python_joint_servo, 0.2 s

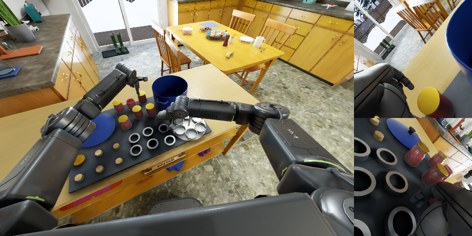R joints 67 28 -88 97 60 -48 15, 502 18 51, 0 0 -100, 52 85 0, 66, tips 13 0 105, 20 78 106, 5 79 105, -8 33 56, -18 33 50. L joints 70 17 -63 51 39 -62 39, 730 148 118, 2 0 -100, -100 -8 -2, 36, tips 13 -6 105, 12 -72 105, 5 -37 62, -8 -34 55, -18 -33 50. Torso joints 720. Base. Camera 130 -10 583, 61 -7 -79, -12 -99 0
right.servo_j([1.171, 0.497, -1.532, 1.697, 1.044, -0.835, 0.255])
right.gripper.move(0.066)
right.move_thumb(0.013, 0.000, 0.105)
right.move_index(0.020, 0.078, 0.106)
right.move_middle(0.005, 0.079, 0.105)
right.move_ring(-0.008, 0.033, 0.056)
right.move_little(-0.018, 0.033, 0.050)
left.servo_j([1.227, 0.291, -1.104, 0.899, 0.684, -1.088, 0.685])
left.gripper.move(0.036)
left.move_thumb(0.013, -0.006, 0.105)
left.move_index(0.012, -0.072, 0.105)
left.move_middle(0.005, -0.037, 0.062)
left.move_ring(-0.008, -0.034, 0.055)
left.move_little(-0.018, -0.033, 0.050)
torso.move(0.720)
base.move(0.000, 0.000, 0.000)

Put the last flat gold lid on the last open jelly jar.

right.move_middle(0.005, 0.080, 0.105)
left.servo_j([1.127, 0.560, -1.079, 1.311, 0.752, -1.153, 0.661])
left.move_thumb(0.013, -0.005, 0.105)
left.move_index(0.013, -0.073, 0.105)
left.move_middle(0.005, -0.037, 0.061)
left.move_little(-0.018, -0.032, 0.050)
